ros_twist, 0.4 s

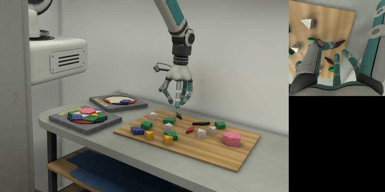R 679 -195 78, 0 0 -100, 58 -81 0, 28, tips 0 -22 147, 113 -37 129, 13 18 147, -13 17 147, -112 -37 129. Base. Camera -445 -509 416, 89 36 -27, 39 -92 7

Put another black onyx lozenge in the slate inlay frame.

twist: {linear: {x: 0.002, y: -0.036, z: -0.006}, angular: {x: 0.01, y: 0.00, z: -0.06}}
gripper: {position: 0.028}
thumb: {thumb_x: 0.000, thumb_y: 0.000, thumb_z: 0.000}
index: {index_x: 0.000, index_y: 0.000, index_z: 0.000}
middle: {middle_x: 0.000, middle_y: 0.000, middle_z: 0.000}
ring: {ring_x: 0.000, ring_y: 0.000, ring_z: 0.000}
little: {little_x: 0.000, little_y: 0.000, little_z: 0.000}
cmd_vel: {linear: {x: 0.000, y: 0.000}, angular: {z: 0.000}}
